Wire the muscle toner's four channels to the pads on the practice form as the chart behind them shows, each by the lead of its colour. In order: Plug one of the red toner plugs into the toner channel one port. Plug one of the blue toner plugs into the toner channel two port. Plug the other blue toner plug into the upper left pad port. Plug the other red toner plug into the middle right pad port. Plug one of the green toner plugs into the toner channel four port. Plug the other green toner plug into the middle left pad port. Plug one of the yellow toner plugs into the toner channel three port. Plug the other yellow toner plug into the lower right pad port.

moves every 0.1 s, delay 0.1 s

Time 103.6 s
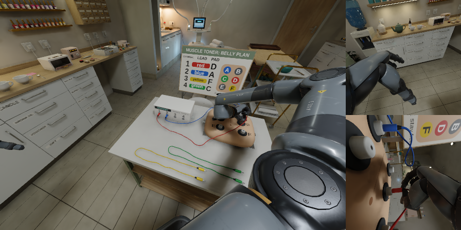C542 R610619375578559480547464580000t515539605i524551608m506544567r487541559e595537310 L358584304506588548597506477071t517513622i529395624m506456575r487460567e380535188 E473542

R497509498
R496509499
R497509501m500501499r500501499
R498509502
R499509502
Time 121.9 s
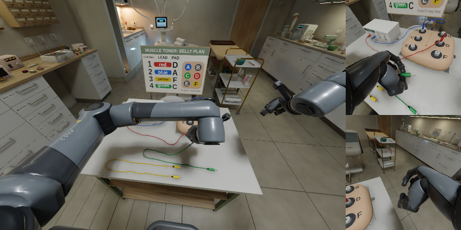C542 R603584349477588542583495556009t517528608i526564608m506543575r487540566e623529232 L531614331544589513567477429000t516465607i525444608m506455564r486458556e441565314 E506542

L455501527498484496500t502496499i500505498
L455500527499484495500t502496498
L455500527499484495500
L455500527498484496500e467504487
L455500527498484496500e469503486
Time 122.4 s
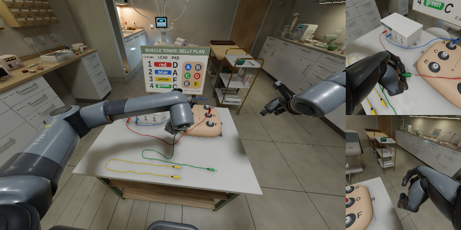C542 R603584349477588542583495556009t517528608i526564608m506543575r487540566e623529232 L507613345547585524582468452000t517466608i525444609m506455564r486458556e421565310 E506542

L454501527499483496500
L455501526499483496500
L456501526499484495500
L456502526499484495500
L460506524499483495500
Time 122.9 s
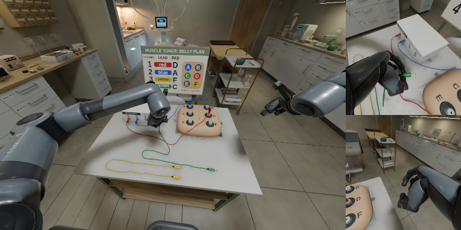C542 R603584349477588542583495556009t517528608i526564608m506543575r487540566e623529232 L483614360545582536589460480000t517466608i525444609m506455564r486458556e406565303 E506542

L466513520499483496500t502494498i500505497
L475522515499483495500
L483531511499483495500t502493497i500506496
L491540507499483495500t501494498i499505497
L498545504499484496500t501493497i499506496
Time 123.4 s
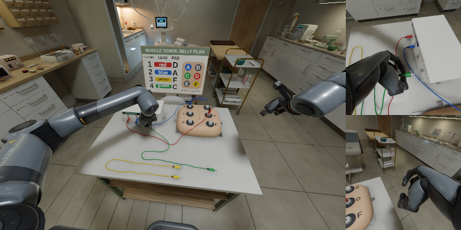C542 R603584349478588542583495556009t517528608i526564608m506543575r487540566e623529232 L468625370539579547587451509000t518466608i525444609m506455564r486458556e402569299 E506542

L501543506499487497500t501492497i499507496
L502534509499491498500t502491496i499508495
L502523510500495498500t502490496i499509495
L501514509t502489495i499510494
L500506506
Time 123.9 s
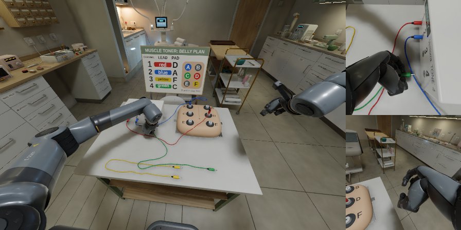C542 R603584349478588542583495556009t517528608i526564608m506543575r487540566e623529232 L469643374534578553581447525000t517465608i525444609m506455564r486458556e408578300 E506542

Lt503491496i500509495
Lt503495498i500506497
Lt503496498i500505497
Lt502496498
hold
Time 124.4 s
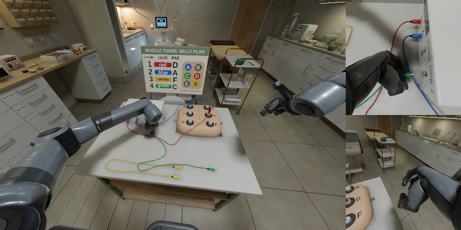C542 R603584349478588542583495556009t517528608i526564608m506543575r487540566e623529232 L469644375534578553581447525000t518466608i525444609m506455564r486458556e409579301 E506542

hold
L500499504
L500499509
L501499511
L501499510
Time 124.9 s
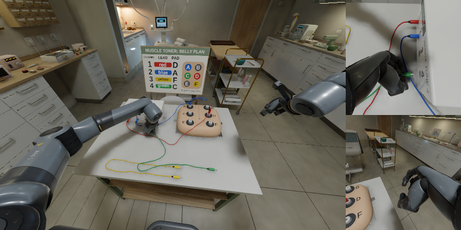C542 R603584349478588542583495556009t517528608i526564608m506543575r487540566e623529232 L469644378534578553581447525000t518466608i525444609m506455564r486458556e410579301 E506542

L500499508
L500499505
L499498502
L498495501500500500500t501494498
L497494501t501493497i500506497
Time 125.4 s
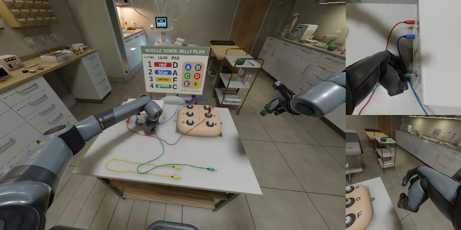C542 R603584349478588542583495556009t517528608i526564608m506543575r487540566e623529232 L469643381534578553581447525000t517466608i525444609m506455564r486458556e412578303 E506542

L497494501t501492496i499507496
L498496501t502491496i499508496
Lt502490495i499509495
Lt503489495i499510494
hold
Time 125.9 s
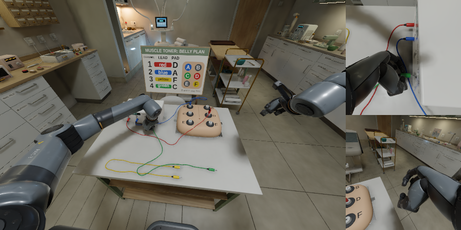C542 R603584349478588542583495556009t517528608i526564608m506543575r487540566e623529232 L468641381534578553581447525000t516465608i525444609m506455564r486458556e411577302 E506542

Lt503489495
hold
hold
L501498503499498500500t504483491i499516490r500500501
L501498505498496500500t505478487i498520486
L502498507498494500500t506478487
